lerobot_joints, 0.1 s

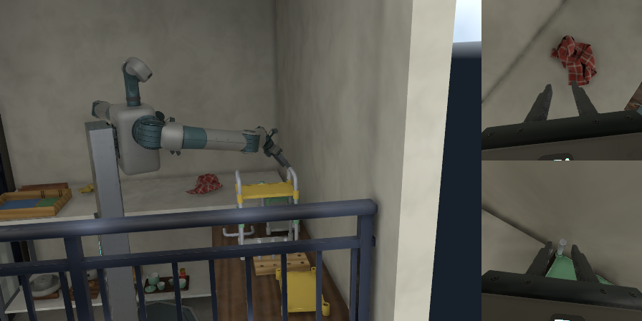R joints 79 8 -90 68 -136 66 68, 851 16 293, 63 2 -78, 4 -100 0, 46. L joints 84 108 -99 141 -123 67 65, 370 547 324, 40 17 -90, 41 -91 1, 46. Torso joints 844. Base. Camera -283 -1939 972, 39 88 -27, 91 -41 -5
{"right_j1.pos": 78.8, "right_j2.pos": 8.0, "right_j3.pos": -90.1, "right_j4.pos": 67.8, "right_j5.pos": -135.7, "right_j6.pos": 66.0, "right_j7.pos": 67.9, "right_grip.pos": 36, "left_j1.pos": 84.5, "left_j2.pos": 107.5, "left_j3.pos": -98.6, "left_j4.pos": 140.8, "left_j5.pos": -123.3, "left_j6.pos": 67.3, "left_j7.pos": 65.0, "left_grip.pos": 36, "t1.pos": 843.7, "forward.pos": 0.0, "left.pos": 0.0, "turn_left.pos": 0.0}

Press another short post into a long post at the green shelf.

{"right_j1.pos": 81.4, "right_j2.pos": 15.7, "right_j3.pos": -90.6, "right_j4.pos": 85.4, "right_j5.pos": -134.9, "right_j6.pos": 73.3, "right_j7.pos": 74.2, "right_grip.pos": 36, "left_j1.pos": 84.5, "left_j2.pos": 107.5, "left_j3.pos": -98.6, "left_j4.pos": 140.9, "left_j5.pos": -123.4, "left_j6.pos": 67.3, "left_j7.pos": 65.1, "left_grip.pos": 36, "t1.pos": 843.6, "forward.pos": 0.0, "left.pos": 0.0, "turn_left.pos": 0.0}
